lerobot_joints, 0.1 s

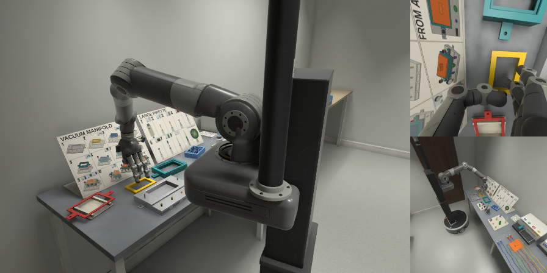R joints -3 73 -40 71 -112 -61 -19, 703 -230 864, 4 -1 -100, -98 21 -4, 9, tips 0 31 127, 30 90 178, 0 63 178, -30 90 178. Torso joints 882. Base. Camera -165 668 1467, 42 -84 -34, -89 -45 -1
{"j1.pos": -2.7, "j2.pos": 73.0, "j3.pos": -40.3, "j4.pos": 70.6, "j5.pos": -111.8, "j6.pos": -60.5, "j7.pos": -19.1, "grip.pos": 6, "thumb_x.pos": 0.0, "thumb_y.pos": 31.0, "thumb_z.pos": 126.9, "index_x.pos": 30.3, "index_y.pos": 90.2, "index_z.pos": 178.2, "middle_x.pos": 0.0, "middle_y.pos": 63.0, "middle_z.pos": 178.4, "ring_x.pos": -30.3, "ring_y.pos": 90.2, "ring_z.pos": 178.2, "t1.pos": 881.6, "forward.pos": 0.0, "left.pos": 0.0, "turn_left.pos": 0.0}

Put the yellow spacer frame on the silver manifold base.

{"j1.pos": -2.5, "j2.pos": 73.6, "j3.pos": -40.2, "j4.pos": 69.7, "j5.pos": -111.8, "j6.pos": -60.7, "j7.pos": -19.1, "grip.pos": 5, "thumb_x.pos": 0.0, "thumb_y.pos": 31.1, "thumb_z.pos": 127.5, "index_x.pos": 30.3, "index_y.pos": 90.1, "index_z.pos": 178.2, "middle_x.pos": 0.0, "middle_y.pos": 62.7, "middle_z.pos": 178.4, "ring_x.pos": -30.3, "ring_y.pos": 90.1, "ring_z.pos": 178.2, "t1.pos": 881.5, "forward.pos": 0.0, "left.pos": 0.0, "turn_left.pos": 0.0}
